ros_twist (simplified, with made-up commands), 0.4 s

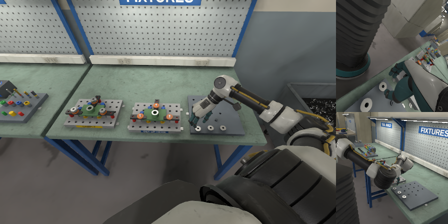R 339 -388 953, 0 0 -100, 10 100 0, 41, tips 15 19 124, 24 75 125, 6 75 125, -10 40 66, -21 39 60. Base. Head -30 50. Camera 57 -45 1535, 56 -32 -77, -50 -87 0

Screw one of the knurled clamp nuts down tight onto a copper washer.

twist: {linear: {x: -0.001, y: -0.002, z: -0.033}, angular: {x: 0.00, y: 0.00, z: 0.00}}
gripper: {position: 0.042}
thumb: {thumb_x: 0.000, thumb_y: 0.000, thumb_z: 0.000}
index: {index_x: 0.000, index_y: 0.000, index_z: 0.000}
middle: {middle_x: 0.000, middle_y: 0.000, middle_z: 0.000}
ring: {ring_x: 0.000, ring_y: 0.000, ring_z: 0.000}
little: {little_x: 0.000, little_y: 0.000, little_z: 0.000}
cmd_vel: {linear: {x: 0.000, y: 0.000}, angular: {z: 0.000}}
head: {pan: 0.00, tilt: 0.00}
